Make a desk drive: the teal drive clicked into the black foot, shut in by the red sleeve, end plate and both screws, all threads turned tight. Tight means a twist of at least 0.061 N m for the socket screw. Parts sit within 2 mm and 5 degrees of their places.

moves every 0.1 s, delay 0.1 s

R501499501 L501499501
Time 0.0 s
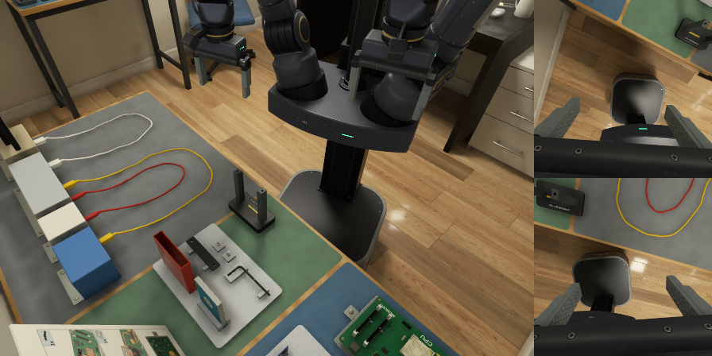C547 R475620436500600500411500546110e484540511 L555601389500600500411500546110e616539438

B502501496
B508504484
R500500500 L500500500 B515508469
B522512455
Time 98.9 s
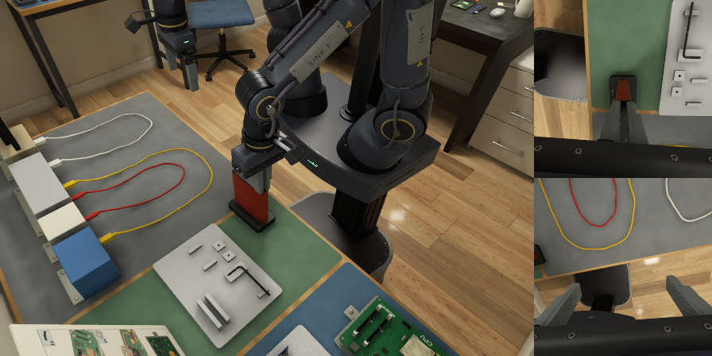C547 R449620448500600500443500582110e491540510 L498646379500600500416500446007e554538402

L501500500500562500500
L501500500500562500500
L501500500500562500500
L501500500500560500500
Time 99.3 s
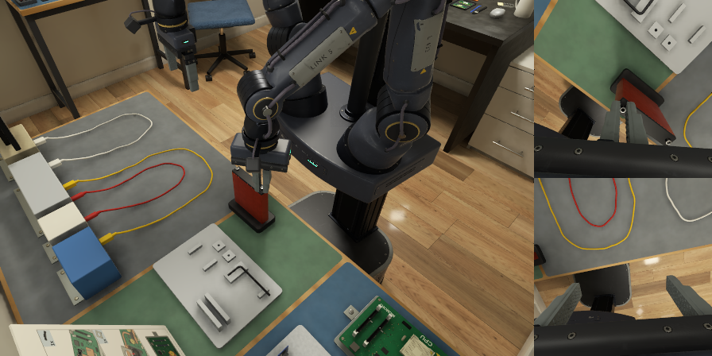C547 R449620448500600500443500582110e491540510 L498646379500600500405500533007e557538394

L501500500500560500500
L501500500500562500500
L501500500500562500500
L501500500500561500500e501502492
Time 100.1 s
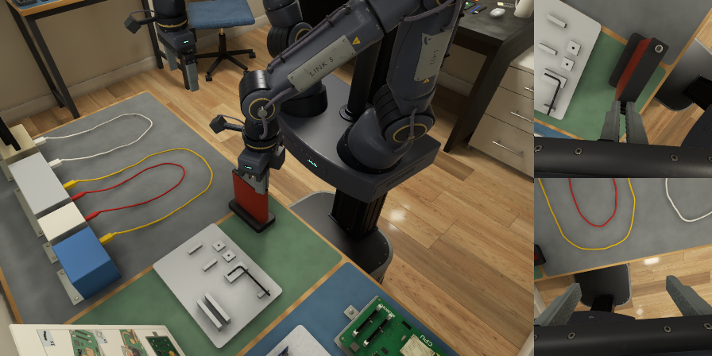C547 R449620448500600500443500582110e491540510 L498646379500600500550500586007e560540385

L501500500500562500500
L501500500500562500500
L501500500500561500500
L501500500500563500500
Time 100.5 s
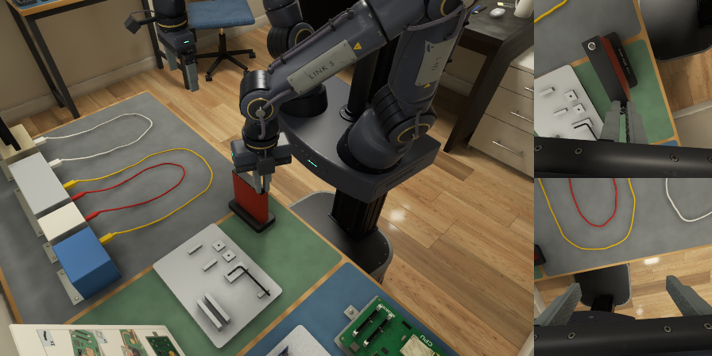C547 R449620448500600500443500582110e491540510 L498646379500600500599500515007e562541380

L501500500500562500500
L501500500500557500510
L501500500500542500507
L501500500500523500500
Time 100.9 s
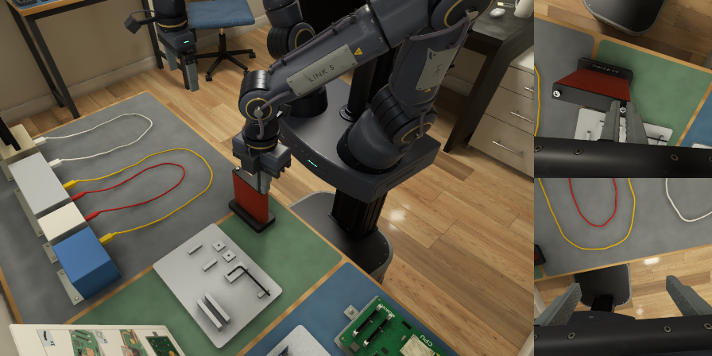C547 R449620448500600500443500582110e491540510 L498646379500600500574500433007e563543376

L501500501500509500500
L500500501
L500500501500500500500
hold
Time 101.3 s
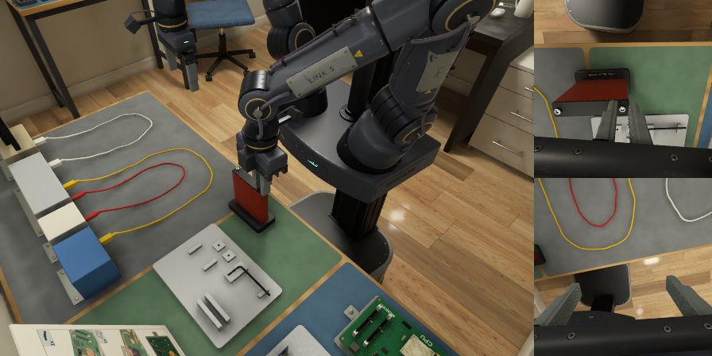C547 R449620448500600500443500582110e491540510 L498646378500600500559500419014e563543375

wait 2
L501500501500475500500
L501500501500451500500
L501500500500440500500
L501500500500438500500e496495512
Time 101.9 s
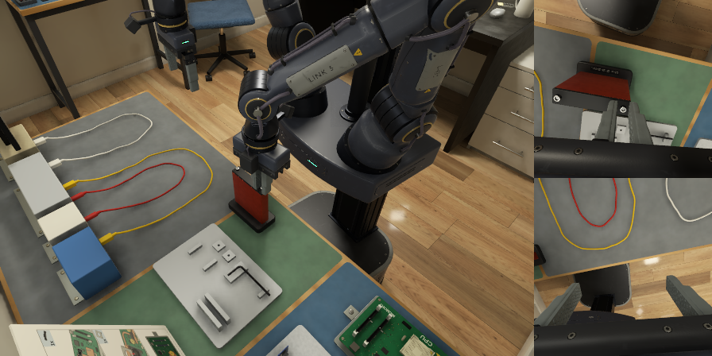C547 R449620448500600500443500582110e491540510 L498646379500600500582500443014e563543377

L501500500499438500500
L501500500499439500500
L501500500500438500500
L501500501500439500500
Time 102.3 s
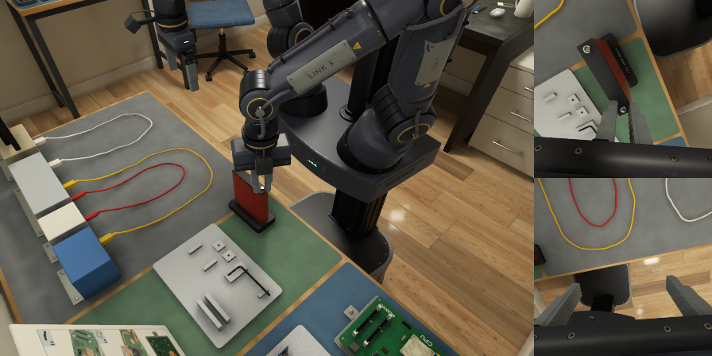C547 R449620448500600500443500582110e491540510 L498646378500600500596500529014e561541381

L501500501500440500500
L501500501500439500500
L501500500500438500500
L501500500500438500500
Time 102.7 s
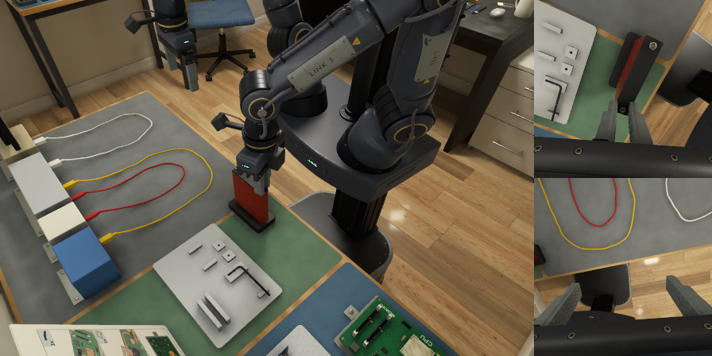C547 R449620448500600500443500582110e491540510 L498646379500600500538500593014e560540385

L501500500500438500500
L501501500500439500500
L501500500500438500500e494497515
L501500501500439500500
